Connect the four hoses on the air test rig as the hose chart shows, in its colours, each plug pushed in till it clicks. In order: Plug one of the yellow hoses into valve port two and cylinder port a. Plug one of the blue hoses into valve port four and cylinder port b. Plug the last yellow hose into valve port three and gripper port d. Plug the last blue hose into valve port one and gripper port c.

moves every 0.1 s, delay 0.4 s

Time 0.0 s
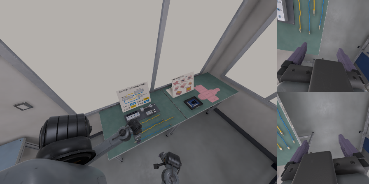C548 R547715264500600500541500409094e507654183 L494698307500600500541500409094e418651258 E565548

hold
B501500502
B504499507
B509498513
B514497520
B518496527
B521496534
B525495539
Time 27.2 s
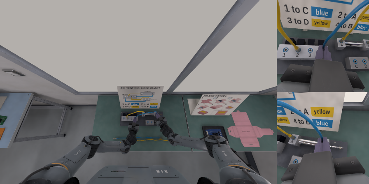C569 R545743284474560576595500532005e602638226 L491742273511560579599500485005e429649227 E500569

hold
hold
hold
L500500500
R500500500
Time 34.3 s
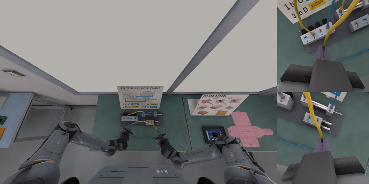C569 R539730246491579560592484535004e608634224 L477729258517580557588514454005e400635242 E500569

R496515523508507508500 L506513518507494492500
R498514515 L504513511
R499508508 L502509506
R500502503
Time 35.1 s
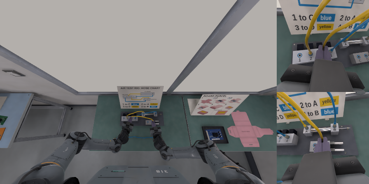C569 R534739264489561578599501513004e592644220 L481737274522561576596500472005e411644232 E500569

R499507499 L499506499
R499508499 L499507499
R500507499 L500507499
R501507499 L500508499
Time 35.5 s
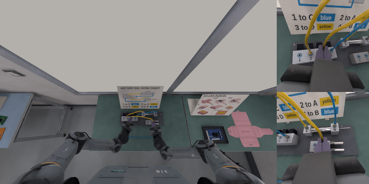C569 R534740264489561578599501513004e592644220 L481738273522562576596500472005e411644232 E500569

R500508498 L500509499
R500511497 L498511497
R500512495 L498511495499500500500
R501513493 L498513493
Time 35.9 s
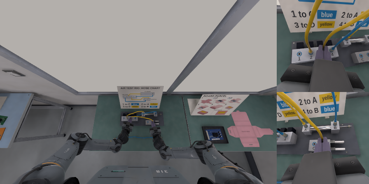C569 R533743263489561579599501513005e590645219 L481741273522561576596500472005e413645230 E500569

R501512494 L498513494
R501507497 L499507497
R501503499 L499503499e497499507
R500499502 L500500501e495497510
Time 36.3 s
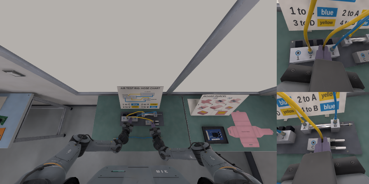C569 R533746263489559580599501513005e586647216 L481744272523560577596499472005e416646228 E500569

R500496504 L501497503
L500497502
L500499501
hold
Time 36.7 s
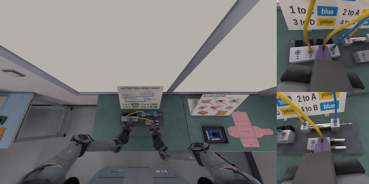C569 R533745263489561579599501513005e587646217 L481743273523561576596500472005e415645230 E500569

hold
hold
R500499500500500500519 L500499501500500500519
hold
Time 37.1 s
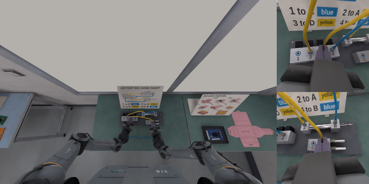C569 R533744264489561578599501513005e589646218 L481742273522562575596500472005e414645231 E500569

hold
L500500500
hold
R500501500
R500501499 L500500498
R501499494499499499500 L498498492499501501500
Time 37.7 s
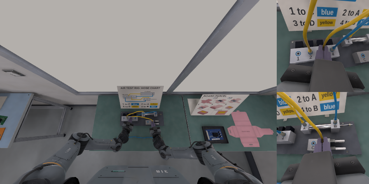C569 R533744264489561578599501513021e589645218 L481742274522562575596500472017e414645231 E500569

R502497487497497496500e508496504 L495496484497502504500
R502495483493492491500 L493495478493506509500
R502494482489488487500 L493493476490510513500
R504495481486485484500 L491493475487512516500e476485515
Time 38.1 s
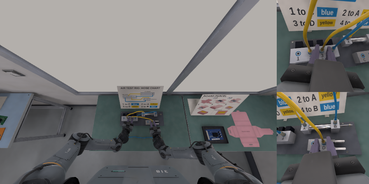C569 R533744263489561578599500513024e589645218 L481742273522562575596500471024e413645230 E500569

R504495479485484482500 L489494472485514517500e478484516
R504494478485484481500 L487496473485514518500
R504495478485483481500 L484498473485514519500
R507497478484483482500 L482499474485514518500
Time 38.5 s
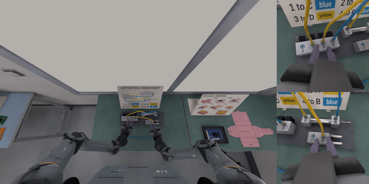C569 R535742254490575565594486531024e598640223 L477739261519576562590512458024e404640234 E500569

R508498479484484482500 L480501476485514518500
R510499479485484481500 L478503477485514519500
R512501480485484481500 L477504477485514519500
R515503481484484481500 L477505479485513518500
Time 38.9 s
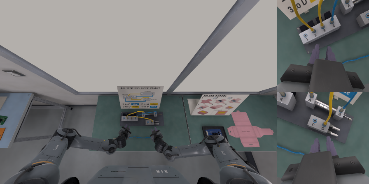C569 R537740244499590544576472559024e604635228 L470738249506591540573523436024e396635237 E500569

R515505483484484482500 L476506479485513518500
R515508484484484482500 L476508479485513519500
R513512485484484481500 L477510480485514519500
R510516487484483481500 L479514481485514519500
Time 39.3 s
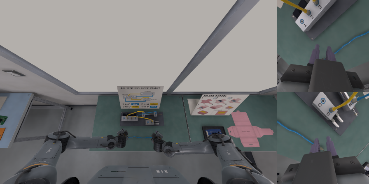C569 R541740236515595527553469579024e606635225 L462739241488597523553525419024e393636228 E500569

R507519490485484482500 L481517482485513518500
R504519493487486483500 L488519486486511516500
R502517495489488486500 L493520491489510514500
R501513496492491490500 L495517495493508510500
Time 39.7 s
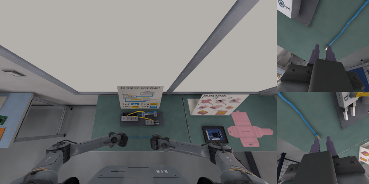C569 R548745229540591508519483597024e598642215 L450744231461592505525515404024e400643216 E500569

R501510498495495494500 L497513496496504506500
R500505499 L498507497498501503500
hold
R500500500500500500500 L501500501500500500500
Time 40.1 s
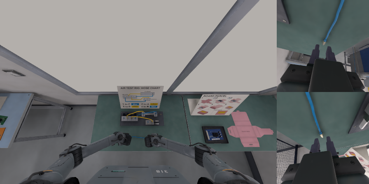C569 R549752227557582503500497600024e584648214 L446751227444583497509503400024e414648215 E500569

hold
R500502500 L500501500
R500508500500501500500 L500508500500501499500
R500514500500502500500 L501515500500502499500
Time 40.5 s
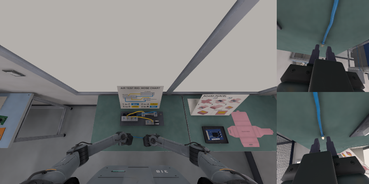C569 R550754226560580502497500600024e581648214 L445754226440580496506500400024e416649216 E500569

R500513500 L500514501500502500500
R500509500500501500500 L501510500
R500505500
hold
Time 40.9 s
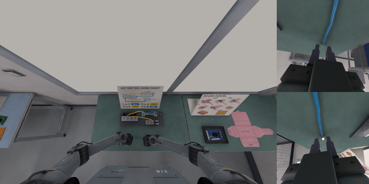C569 R549757226560580501498500600024e579649215 L445757226441580497505500400024e419649218 E500569

hold
R500501501500500501476 L500501500500500500476
hold
hold
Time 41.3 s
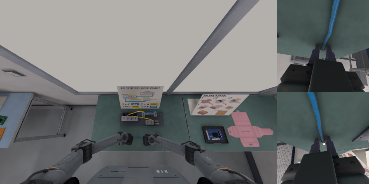C569 R550760226560580501499500600023e576649215 L446760226441580498504500400024e421649219 E500569

R500501501500500500500
hold
hold
L499501498
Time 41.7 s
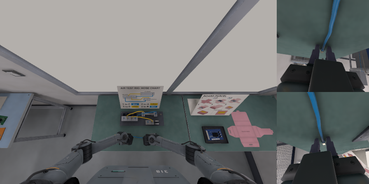C569 R550760227559580500499500600012e577649215 L446760226440580498504500400024e421649219 E500569

hold
R500497498501501501500 L499497499500499499500
R499489499502503503500 L500489500502498496500
R498481503506506507500 L501480503506495492500
R498476505510510512500 L501474506509491488500
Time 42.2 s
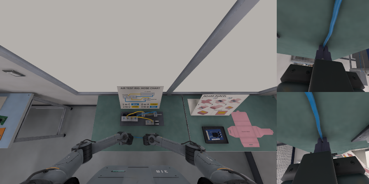C569 R549760227560580501499500600004e576649216 L446760226441580498504500400005e421649219 E500569

R497472504513514515500 L501470506512489485500
R496469505515516517500 L502468506514488482500
R494468507516516518500 L502467508514487481500
R493468509516516519500 L503466511514487481500
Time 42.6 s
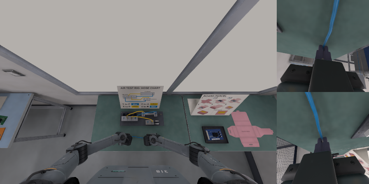C569 R549752227550586503509491599004e588646214 L446752228451587500512507401005e408646216 E500569

R489470510516516519500 L505469514514487481500
R484475512516516518500 L506473519513487480500
R479482515515517518500 L506479524513486480500e485472534
R475490516515517518500 L506487529514486481500
